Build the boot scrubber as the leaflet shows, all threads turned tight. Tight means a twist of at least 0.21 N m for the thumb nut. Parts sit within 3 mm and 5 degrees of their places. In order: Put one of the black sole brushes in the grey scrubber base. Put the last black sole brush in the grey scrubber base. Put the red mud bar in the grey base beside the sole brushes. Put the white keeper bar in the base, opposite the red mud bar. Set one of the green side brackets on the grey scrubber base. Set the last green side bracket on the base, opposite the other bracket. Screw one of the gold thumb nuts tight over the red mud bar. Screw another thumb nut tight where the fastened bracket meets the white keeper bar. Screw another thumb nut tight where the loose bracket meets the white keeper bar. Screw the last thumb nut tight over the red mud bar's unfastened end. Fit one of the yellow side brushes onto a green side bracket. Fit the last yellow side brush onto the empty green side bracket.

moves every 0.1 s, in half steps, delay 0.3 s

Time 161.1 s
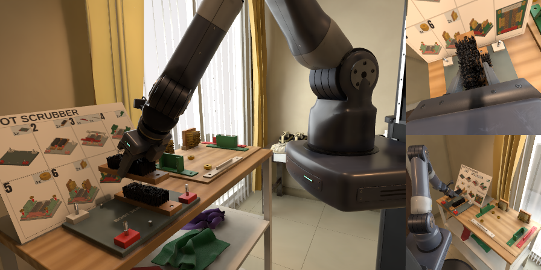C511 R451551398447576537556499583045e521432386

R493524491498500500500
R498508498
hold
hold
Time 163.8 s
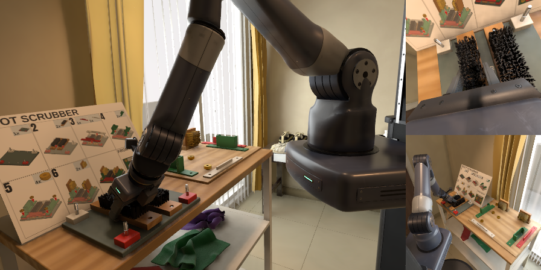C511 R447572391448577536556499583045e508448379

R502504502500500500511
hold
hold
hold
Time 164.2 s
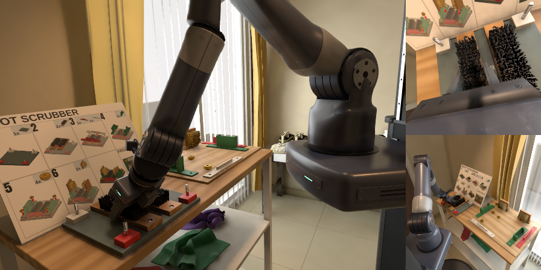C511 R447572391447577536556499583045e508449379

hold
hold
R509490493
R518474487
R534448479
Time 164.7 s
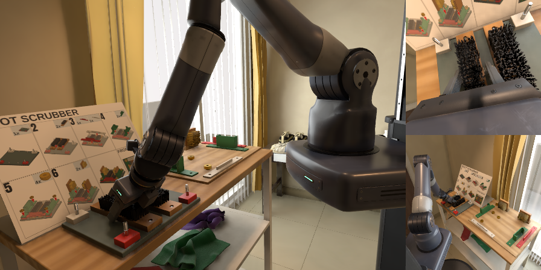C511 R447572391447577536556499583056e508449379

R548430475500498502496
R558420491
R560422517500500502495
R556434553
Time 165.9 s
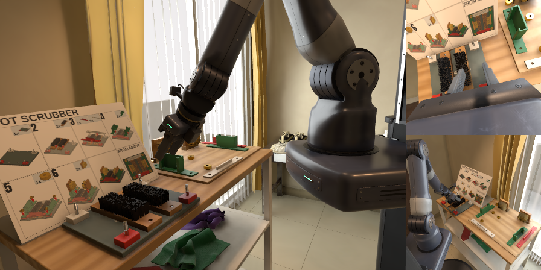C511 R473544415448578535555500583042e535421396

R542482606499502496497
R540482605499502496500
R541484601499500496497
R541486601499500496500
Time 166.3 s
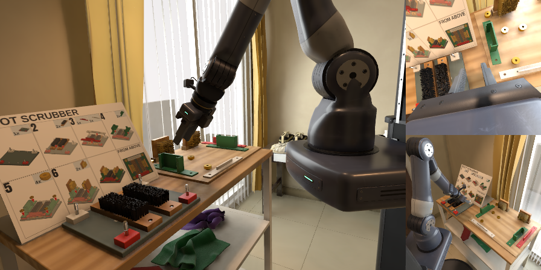C511 R483539440451580534556499583034e546416411

R541486601500500498497
R539488601500500498500
R541490603500500500497
R541494603500500502500
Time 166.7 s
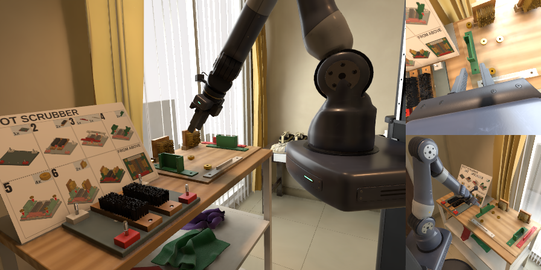C511 R491537459453582533556499583029e552414418

R541494603502500502497
R539498603
R539502603500500500497
R537510601
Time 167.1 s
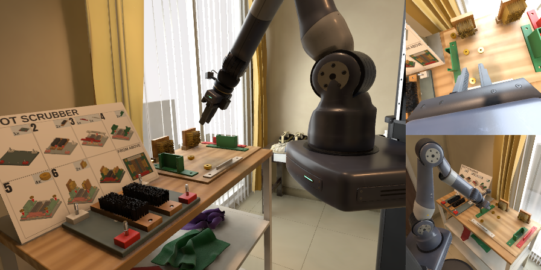C511 R500535481453582532556500583023e557415427

R539514601500500500497
R537520601
R537526601
R536534597
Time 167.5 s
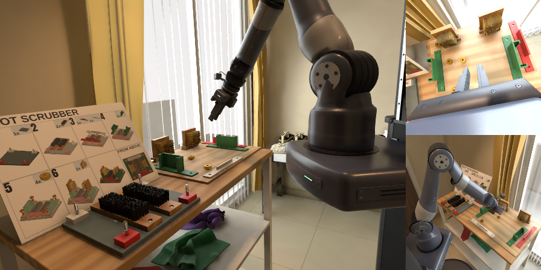C511 R508536503452582531555500583017e559419439

R536538593500500498500
R534548592
R531554590498502498500
R528556581
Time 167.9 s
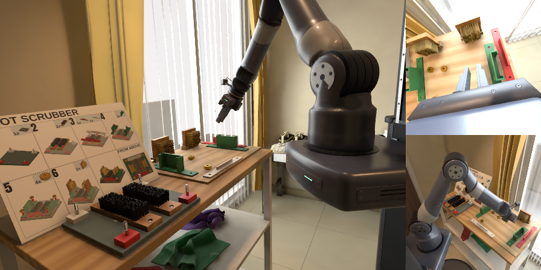C511 R516543525452582531555500583016e561427455

R525554571
R518542551
R511526534
R504508515
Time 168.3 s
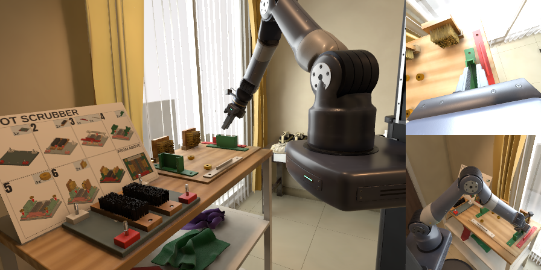C511 R523556546454583530555501583016e563444473

R502502502
hold
R500498498
hold
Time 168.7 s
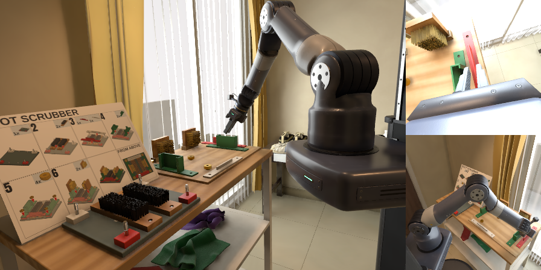C511 R524560550454583530556501583016e564449476

hold
R499498496
hold
R499498496
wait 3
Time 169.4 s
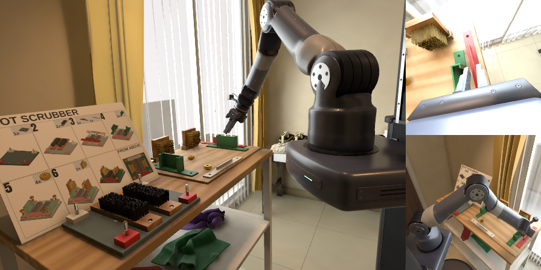C511 R524559550454583531556500583016e564449476

R493510503500500498500
R487522506
R480536511
R475542514
R478540513
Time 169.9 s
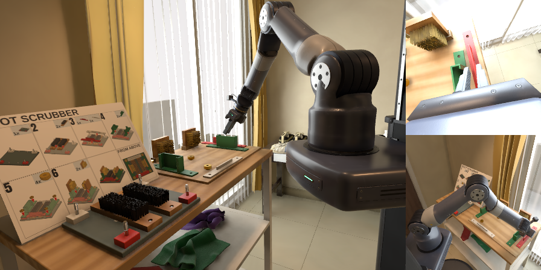C511 R523561551454584531556500583016e563449476

R485528508
R493510503
R498502500
hold
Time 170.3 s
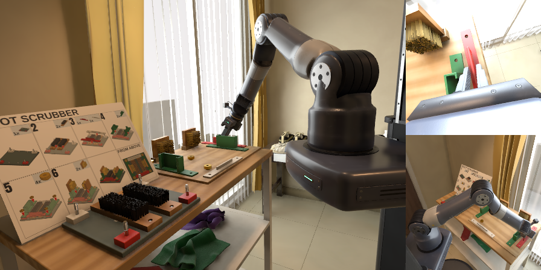C511 R519570554454584530556500583016e560457480

R500498498502500500483
hold
hold
hold
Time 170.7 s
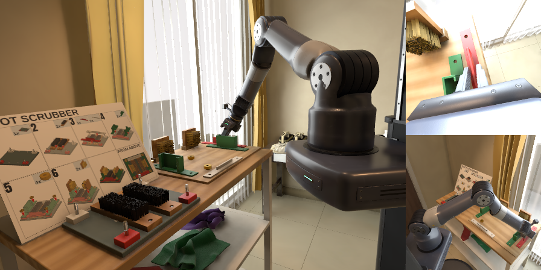C511 R518571554454584531556500583015e559459481

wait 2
R500480498
R500458498500498500500
R499422496502496502500
R500402486502492502500
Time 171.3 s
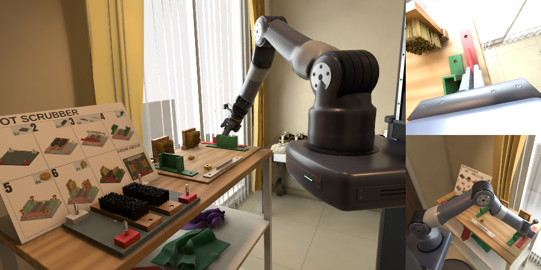C511 R518570554454583531556500583006e559459481

R502400460502486500500
R505412432500482500500
R506428410498476500500
R506444400498472498500
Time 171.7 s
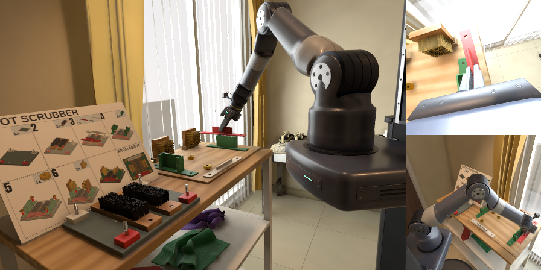C511 R518552550452583529550499586006e562446473

R505454391500470498500
R501462387500470500500
R495468386500470502500
R492476383500468500500
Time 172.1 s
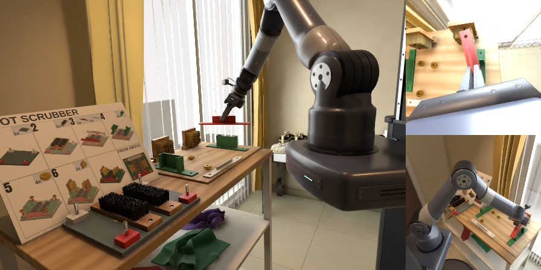C511 R519540532449584520535499594006e564434464

R486482382500468500500
R481488386498470500500
R476492383498470502500
R475496387500470502500
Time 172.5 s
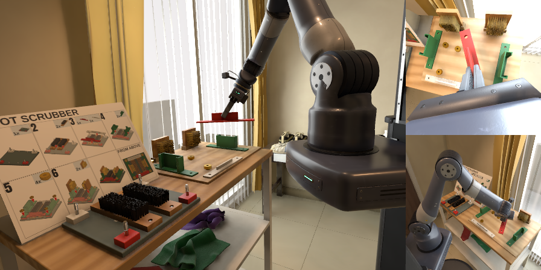C511 R518534505445584507511499599006e566422448

R471498384500468500500
R471500388500470500500
R469502388500470500500
R467504386498470500500
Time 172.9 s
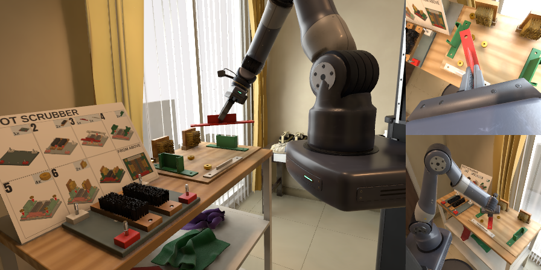C511 R512534480445583494488500599006e564417438

R465506387498470502500
R464508391500470502500
R464510391500468500500
R462510391498468500500
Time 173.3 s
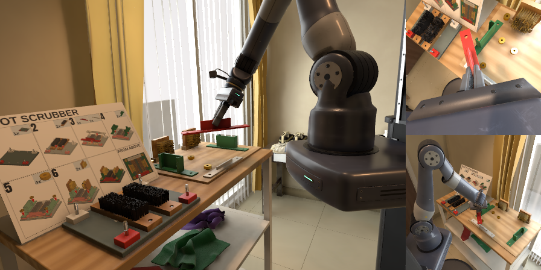C511 R506535459448584483469500595006e562415432

R463512389498470500500
R462512391498470500500
R464514393498470500500
R462516393500470502500
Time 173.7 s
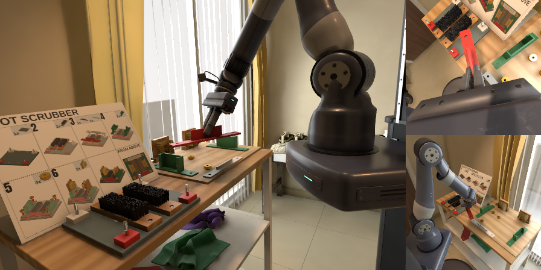C511 R498537435453583471447500585006e556415426

R462518395500472502500
R462522395498472502500
R461526397498474502500
R461530401498480502500
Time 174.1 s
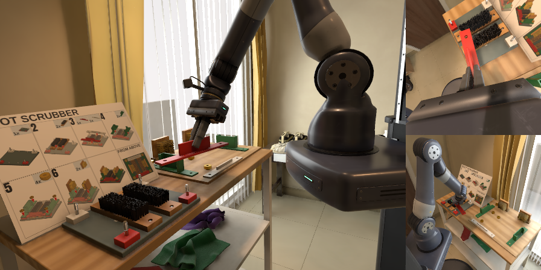C511 R490541412461584461430500571006e547416420

R460538409500486500500
R461542423500492500500
R468536444500496500500
R479524466
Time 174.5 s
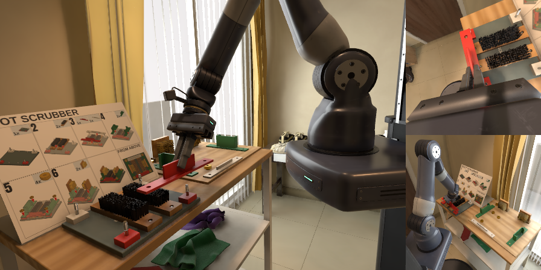C511 R481548390468583455419500558006e535421412

R492510487
R498500498498500500500
hold
hold
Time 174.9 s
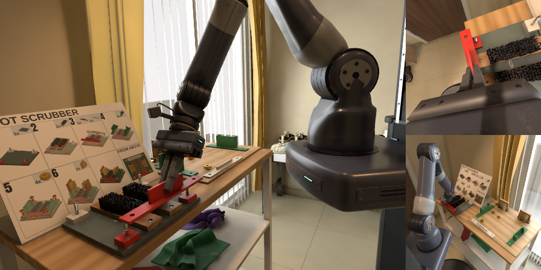C511 R475555380469583454417500556006e524427405

hold
hold
R502498502
R504498503
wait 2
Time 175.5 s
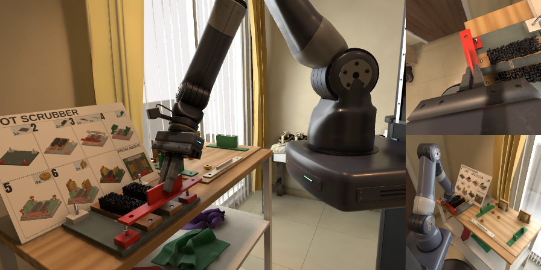C511 R475555380470583454417501556006e524428405

hold
R490500511
R479502517
R479502519
R485502516502500500500
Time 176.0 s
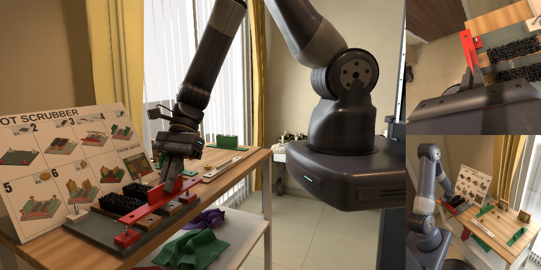C511 R475556380470583453417501556006e524428405

R493502509
R498502502
R502504500500500502500
R502506502
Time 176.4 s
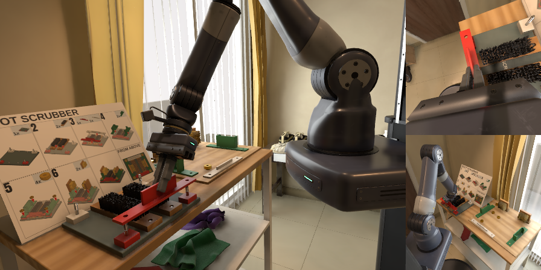C511 R471557383470584454417501556006e521430407

R504508503
R502508500
R502504500
hold
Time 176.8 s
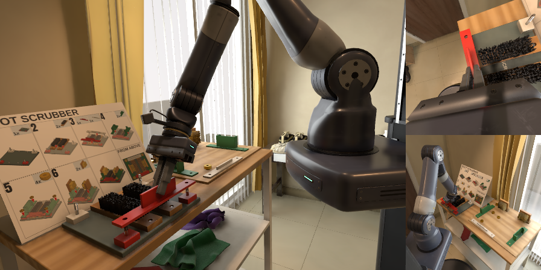C511 R471559384469583454417500556006e519432408

hold
R502506500
R502516500
R502520500
R502518502
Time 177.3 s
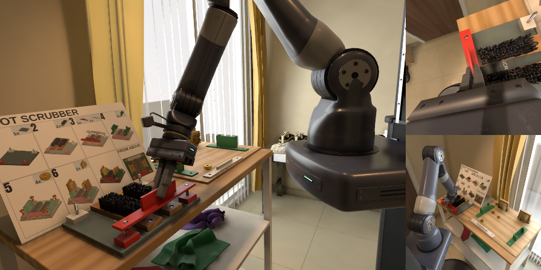C511 R471560383469583454417500556006e519432408

R502514502
R502508500
hold
hold
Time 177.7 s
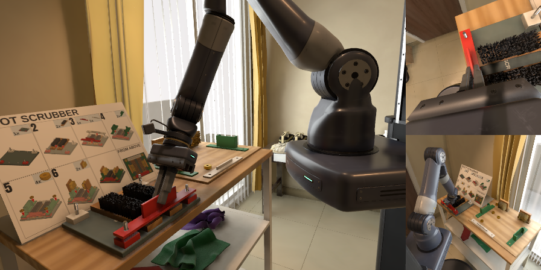C511 R471565383469583454417500556006e515436408

R502504500500500500510
R502504500500500500509
hold
hold
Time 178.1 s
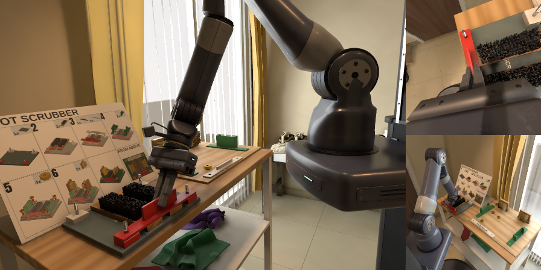C511 R471566383469583454417500556007e514437408

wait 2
R505486507
R512474516
R523466536
R535464558498500500503
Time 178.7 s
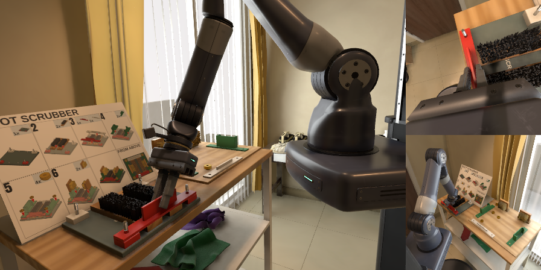C511 R471566383469583454417500556015e515436408

R545470578
R551480589
R550490593
R550496595498500502500
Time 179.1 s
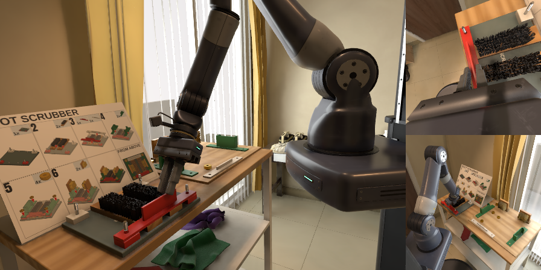C511 R475560391469583454417500556018e520432413

R550500595
R550504597500500500503
R548506596500500500500
R546506594
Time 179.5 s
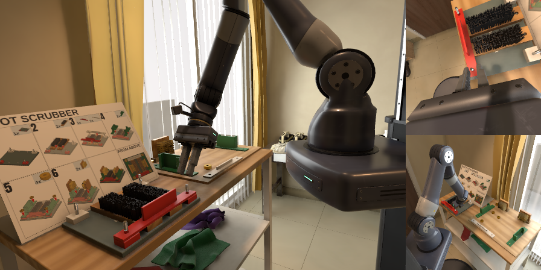C511 R487557413468582452417501556018e530429430

R546506594498500502500
R546508594
R548508595
R546506592500502500503
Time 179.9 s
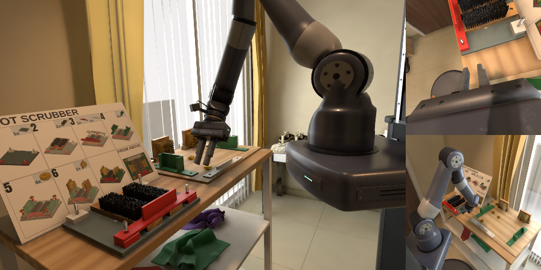C511 R496558431468581452417501556021e535430441

R548506595498502500500
R548506595
R547508590
R542506579500500500500
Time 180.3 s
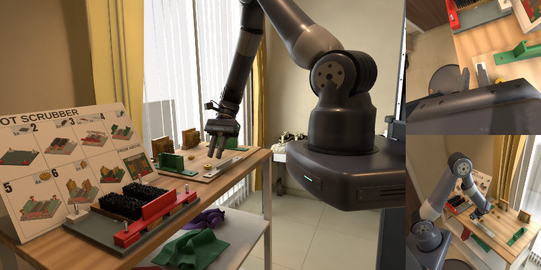C511 R506559451467580451417500556022e544434454

R533504560
R520502538
R509500518
hold
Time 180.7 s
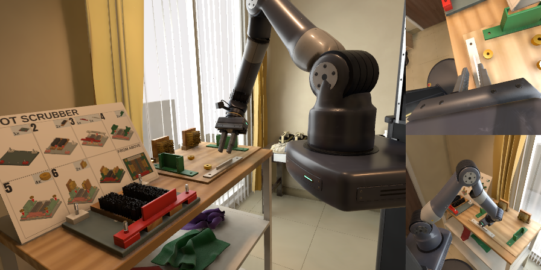C511 R517561472466579450418501557024e553440466

hold
hold
hold
hold
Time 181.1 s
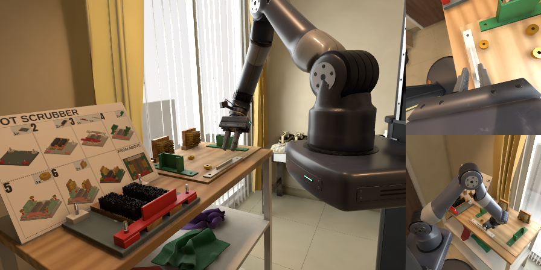C511 R519561476466580450418501557024e554441467

R499500496
hold
hold
hold
R495510493
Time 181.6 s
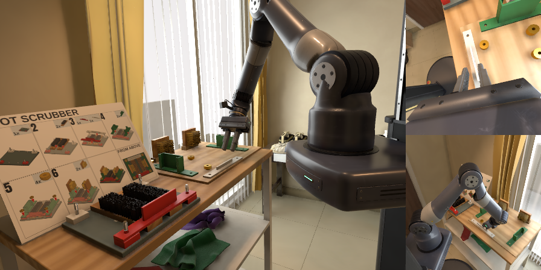C511 R519561475466580450418501557024e554441467

R490524484
R484538475
R482544473
R484538475502500502500
R489526482
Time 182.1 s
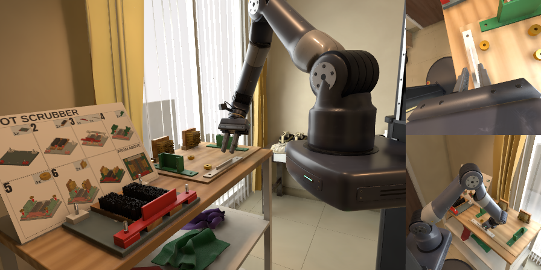C511 R517565473466580450418501557024e551444468

R496514489
hold
hold
R500500498500500500476
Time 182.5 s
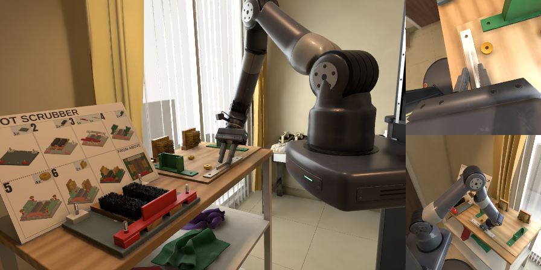C511 R514572469466580450418500557024e548447470

hold
hold
hold
hold
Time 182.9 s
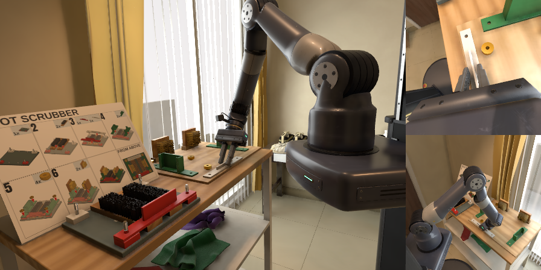C511 R514572468466580450418500557010e548447469

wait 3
R500486498
R497472495
R483452479
R466440460
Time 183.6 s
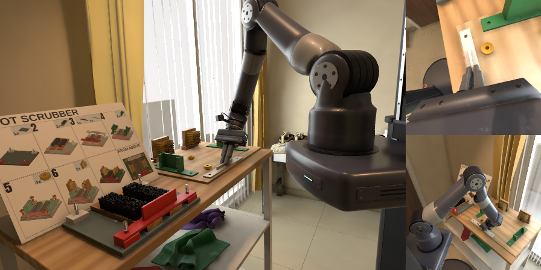C511 R514571468466580450418500557005e548447469

R446444445
R433458435
R426472430
R424480431
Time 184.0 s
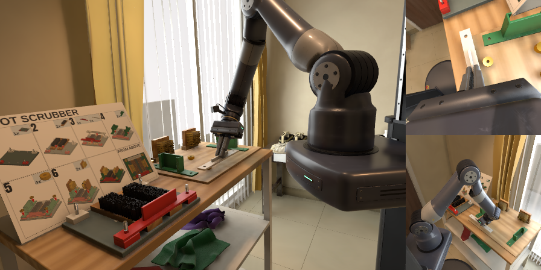C511 R509562463466580450418500557005e547440463

R421486433498498500500
R419488433
R419490433
R419492435
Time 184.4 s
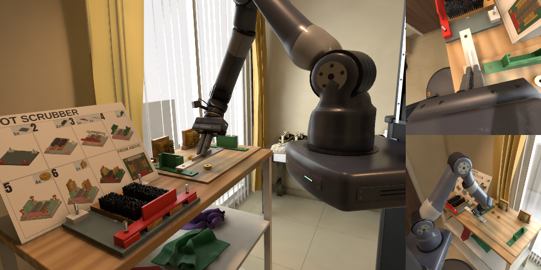C511 R490557446467580450417501556005e536434448

R419494435
R419494435
R419496435
R419498437
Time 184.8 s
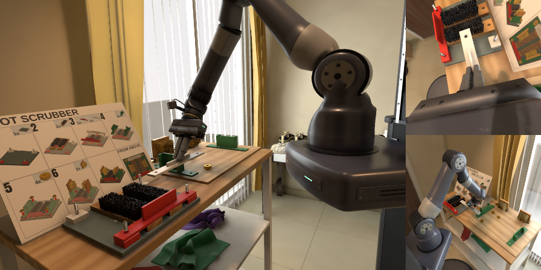C511 R472556432467580450417501556005e526435438

R422502441
R429506448
R447506463500500502500
R467506481
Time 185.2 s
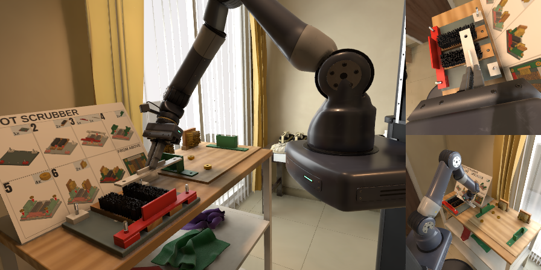C511 R455556418467580450417501556005e517439429

R483502493
hold
hold
hold
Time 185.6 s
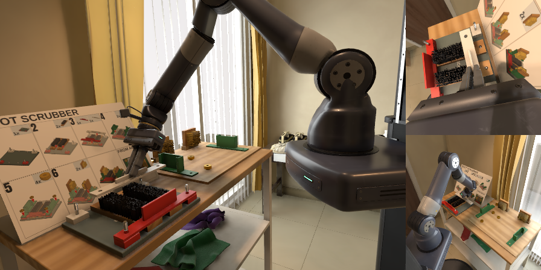C511 R446558413467580450417501556005e513443426

hold
hold
R504496503
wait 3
R487498494
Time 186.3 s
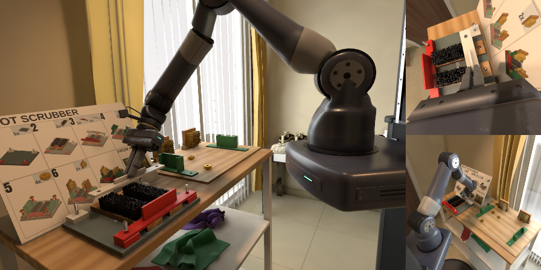C511 R446558413467580450417500556005e513443426

R468500485
R457504479
R455502479
R464500484
R475500490
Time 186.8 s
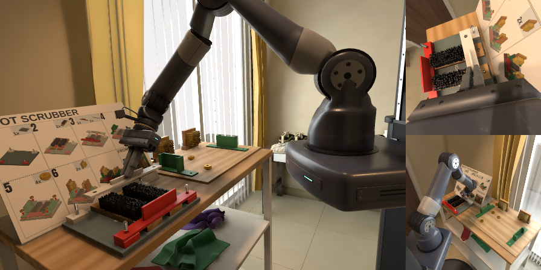C511 R443558411467580450417500556005e511444425

R489500494
R498502498
R502504500
R502506502
